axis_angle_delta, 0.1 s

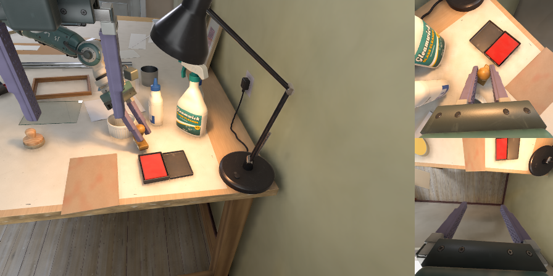R 293 38 1110, -2 7 -100, 82 57 3, 80. L 171 318 847, 55 2 -83, 4 -100 0, 26. Camera 515 -137 1272, -26 75 -60, 91 40 11

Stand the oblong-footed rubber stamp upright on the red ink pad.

right position: 0.0 0.0 0.0
left position: 0.9 -0.7 3.0; rotation: 0.00 0.00 -1.00 2.0; gripper: 0.0
